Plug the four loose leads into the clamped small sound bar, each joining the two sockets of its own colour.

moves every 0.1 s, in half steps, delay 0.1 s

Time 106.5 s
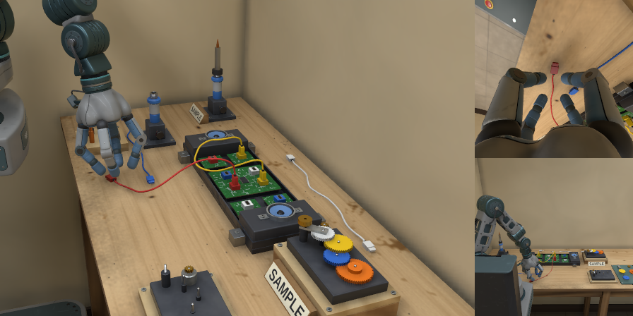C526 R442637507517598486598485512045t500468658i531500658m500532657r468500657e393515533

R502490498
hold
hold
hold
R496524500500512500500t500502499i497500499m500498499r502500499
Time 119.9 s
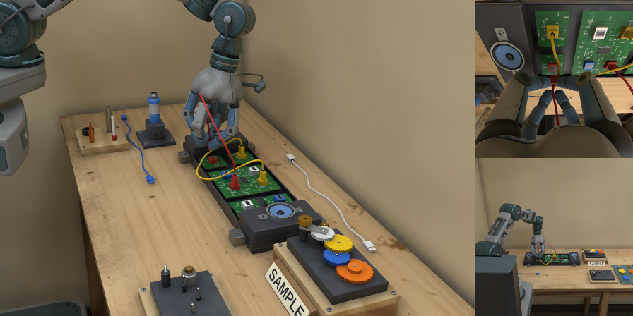C526 R487630521476596489462480410015t500479657i521500657m500514654r486500654e440536538

R512524501i489500495m500497498r503500498
R506514501502500504500
R500508502
R500510502
R500510500
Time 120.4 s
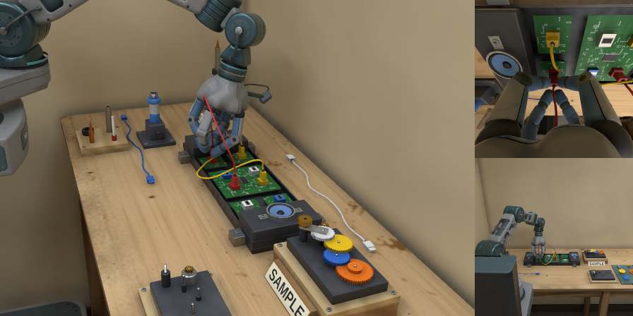C526 R489634522471595490462480410013t500480657i521500657m500512653r488500653e445539537

R498510500
R500512500t500508496i487500494m500496498r504500498
R500514500t500510495i485500493m500494497r506500497
R500516498t500511495i482500491m500492496r508500496
R498520498t500512494i480500489m500490494r510500494
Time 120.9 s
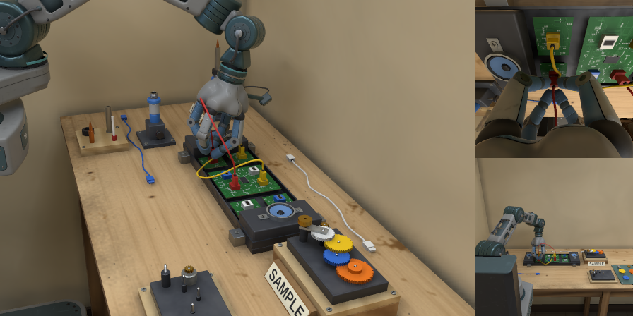C526 R489635522472595491462480410011t500481656i519500656m500510652r490500652e445540537

R498522498t500514493i477500488m500488493r512500493
R498520498i476500487m500488493r512500493
R498516498
Rr512500493
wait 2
R498510498t500512494i480500489m500491494r509500494
R498502498t500504498i491500495m500502500r498500500
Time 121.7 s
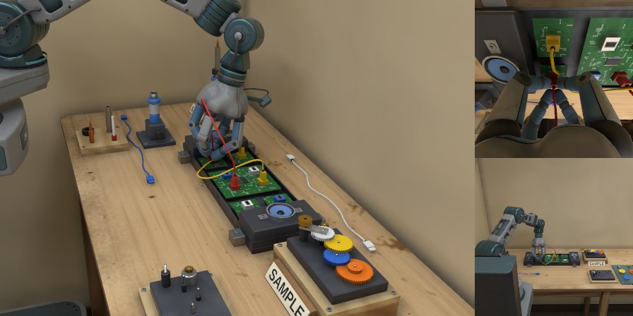C526 R489636522472596491462480410010t500481656i519500656m500509652r491500652e445541537

R498498498t500495501i505500500m500514504r486500504
R498496498t500491502i509500502m500518506r482500506
R500496498t500491502i509500502r485500505
R500496500t500493501i508500501
R500492500t500498500i503500500
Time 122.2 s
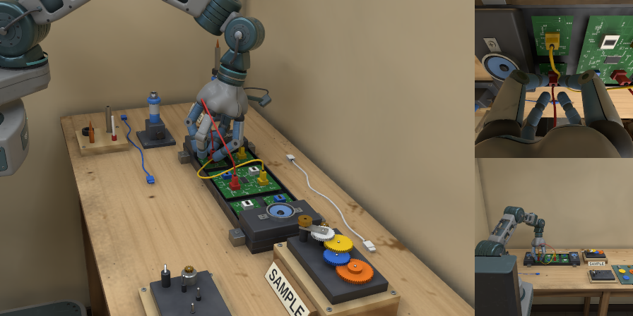C526 R489636522471595491462480410036t500471658i527500657m500526657r474500657e445540537

R500484500t500501500
R500462500500500498500i499500500m500501500r499500500
R500436500500500496500t500501500
R498404500501500494500
R496384500503496492500
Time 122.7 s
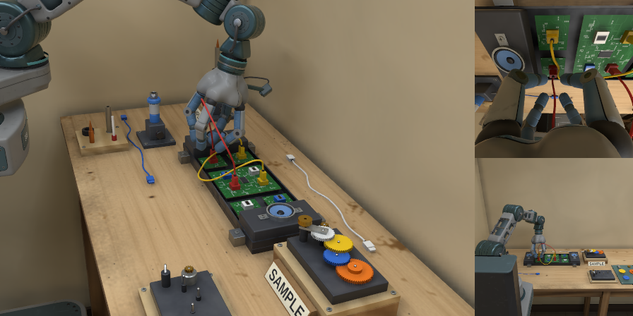C526 R489625522473596491462481410038t500471658i529500657m500528658r472500658e440533537

R485382491503480492500
R468390479503460494500
R447414467499434494500m500505500
R435470462498410496500m500502500
R435510456500400498500
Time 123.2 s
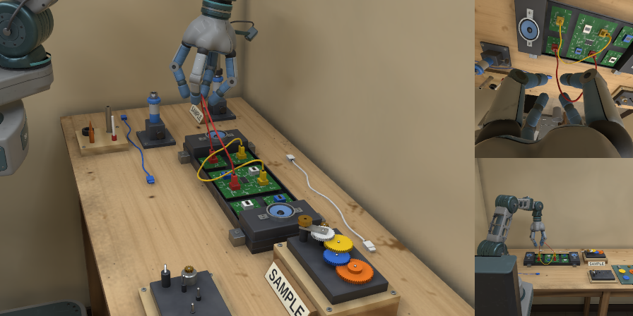C526 R481601517484598487496486401038t500471658i529500657m500528657r472500658e423517537

R434524454502398500500
R435548458502400500500
R441576463502404500500
R450600470504420500500
R460612477504438500500e516512481
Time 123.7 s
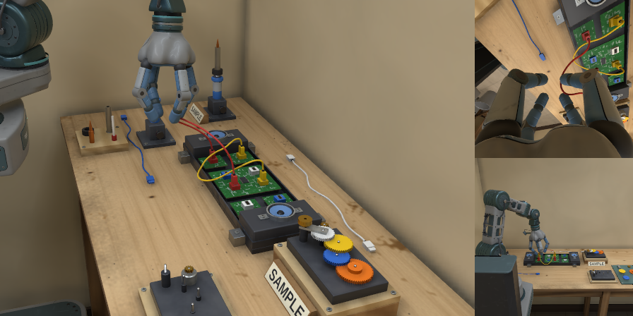C526 R466614506500598481574487434038t500471658i529500657m500529657r472500658e408511534

R473602486504456500500
R481578492504472500500
R490544495502486500500
hold
hold
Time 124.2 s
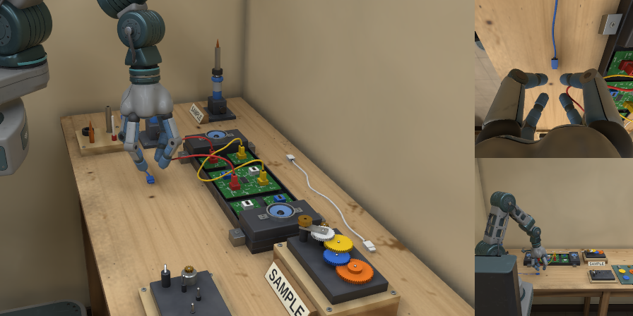C526 R460634503505599485590489458038t500471658i529500657m500529657r472500658e414514530

hold
hold
R499516506
R497532512
R495540512
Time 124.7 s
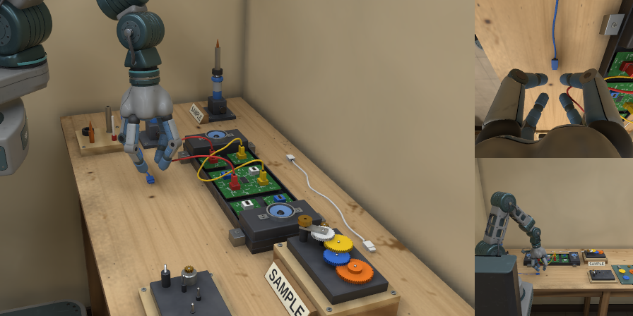C526 R460636504505599485590489458038t500471658i529500657m500529657r472500658e416515530

R495538510
R495534508
R498530504
R500518500
hold
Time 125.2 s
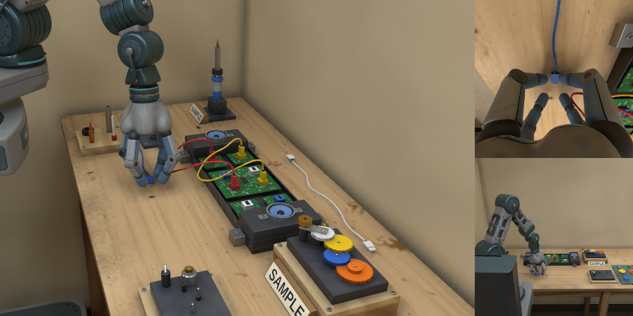C526 R459645506505599485590489458038t500472658i529500657m500529657r472500658e422519529

hold
Rt500505500i496500500m500495500r506500500
hold
R500504500t500505500i496500500m500495500r506500500
Rt500505500i496500500m500495500r505500500
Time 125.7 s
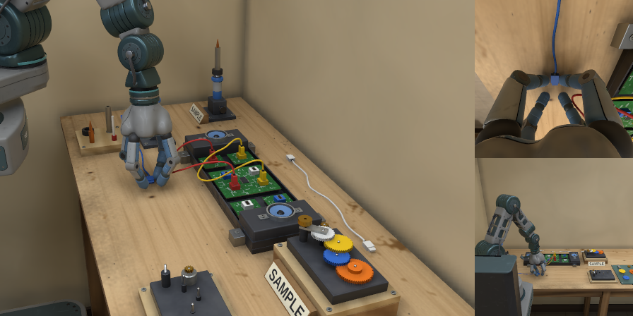C526 R459645506505599485590489458030t500476657i525500657m500525658r476500658e422519529

Ri496500500m500496500
Ri496500501
Rt500503499i496500499m500495498r505500498
Ri496500498r506500498
Ri496500498
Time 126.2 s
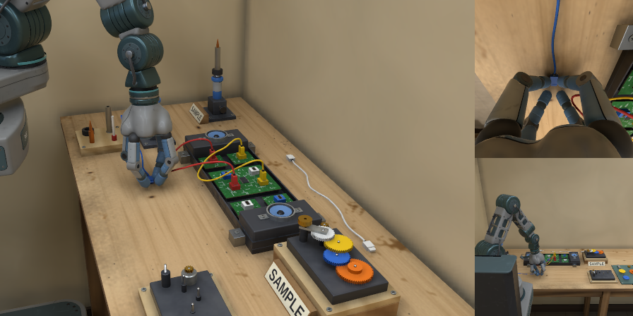C526 R459645506505599485590489458020t500480657i522500657m500518656r483500657e422519529

Rt500503499
hold
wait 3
R500500498
R500496498
R501490494
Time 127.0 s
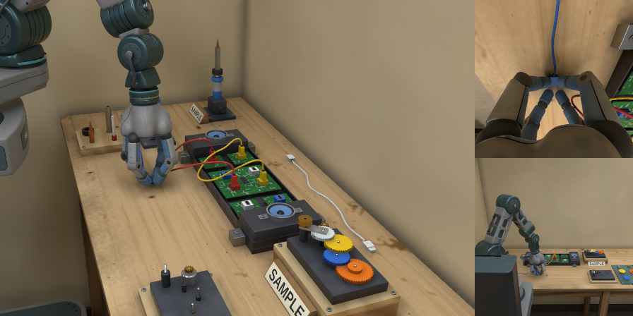C526 R459645506505599485590489458018t500480657i522500657m500517656r486500656e422519529

R500488478504500500500
R500490456510502503500
R504492428512502505500
R510492408514500505500
R515494397510500503500
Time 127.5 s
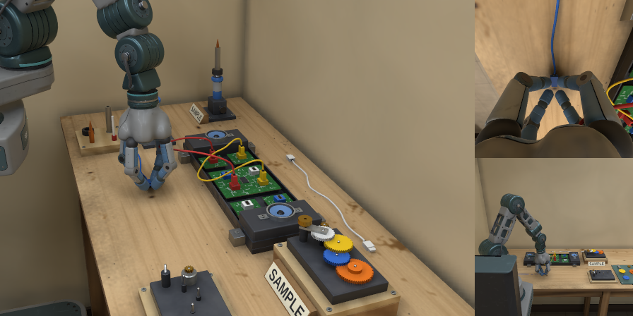C526 R460642493502600493590495457018t500480657i522500657m500517656r486500656e424518519

R521496391508500503500
R529500396e528524436
R535500399502502500500e529526436
R537500401500504500500e531526438
R541502399500504500500
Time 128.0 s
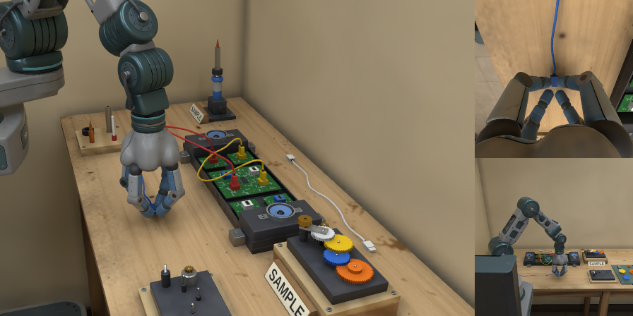C526 R466642468501600497590498456018t500480657i522500657m500517656r486500656e430522504

R541504401498504498500
R540506407498504498500
R535512423
R527516442
R514512471
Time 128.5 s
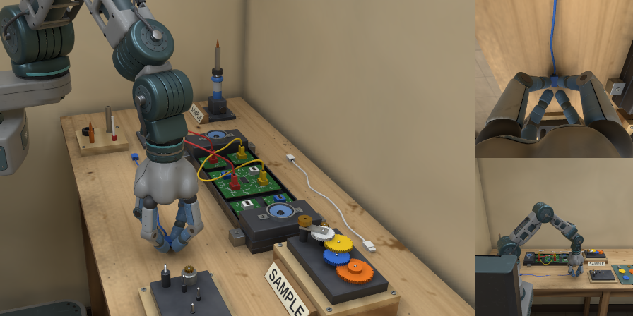C526 R477644444501600497588498453018t500480657i522500657m500517656r486500656e439531486

R505504490
hold
hold
hold
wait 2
R500500502
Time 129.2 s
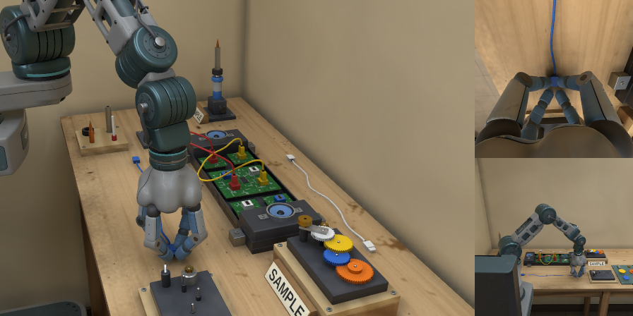C526 R477645443501600496588497453018t500480657i522500657m500517656r486500656e440532485

hold
R500500502
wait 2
Rt500501499i498500499
Rt500501500i501500500
Rt500498500i502500500m500502500r498500500
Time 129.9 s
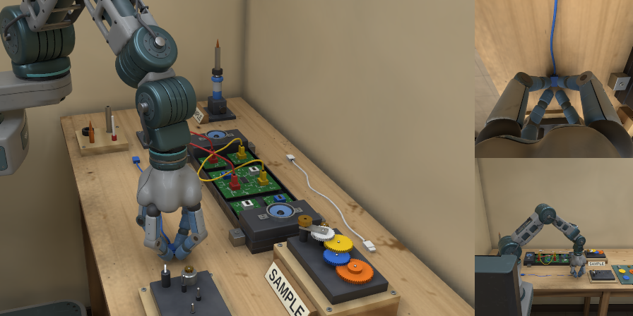C526 R477645443501600496588497453018t500480657i522500657m500517656r486500656e440532485

Rt500496500i504500500m500505500r495500500
Rt500491500i507500500m500508501r489500501
Ri506500500m500508501r489500501
Ri502500500m500507501r491500501
Rt500499500m500504501r495500501
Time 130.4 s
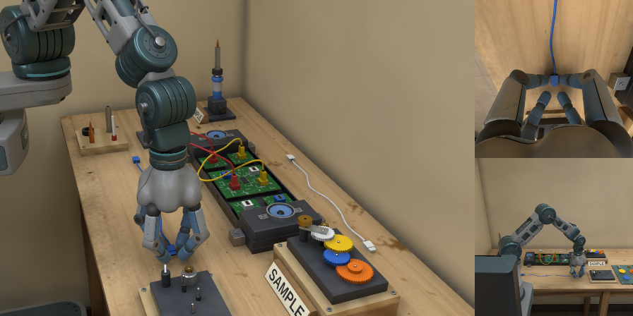C526 R477645443501600496588497453032t500473657i529500657m500524656r477500656e440532485

hold
hold
R500496500m500501500r499500500
R500492500
R498478502
R496458506
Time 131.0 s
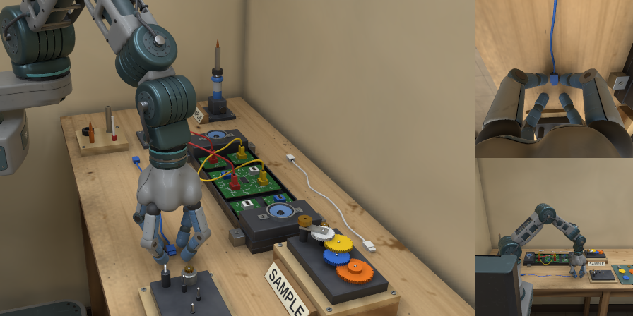C526 R477644443501600496588497453038t500471657i528500657m500528657r472500657e440531485

R488442525
R473436556
R463442583500498502500
R456450595
R455460599502498502500
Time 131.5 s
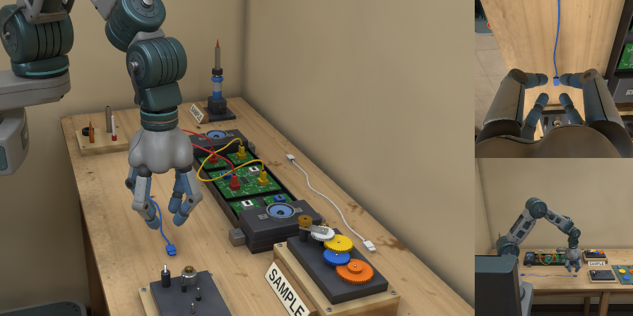C526 R471629456501600496589497454038t500472657i528500657m500528657r472500657e429519501

R453464600
R455470605
R459478609500498500500
R462488611
R464496611502498502500
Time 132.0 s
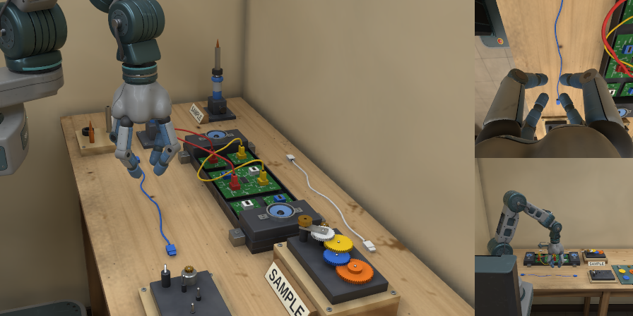C526 R460621483502600496589496455038t500472657i528500657m500528657r472500657e413511522

R467504610
R471512610
R477528608500498500500
R485546603
R491556588
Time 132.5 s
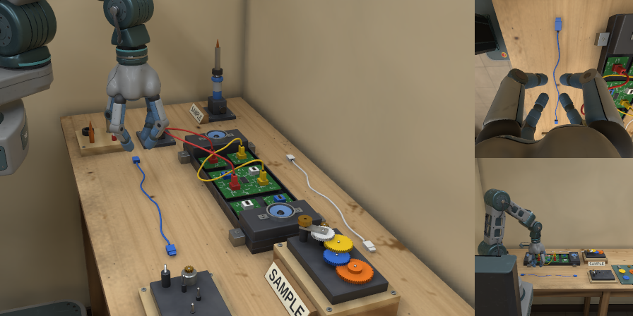C526 R453625511501600496590497456038t500472657i528500657m500528657r472500657e405510534

R496550568e521518518
R498534542502500500500
R498514518
hold
R502500500
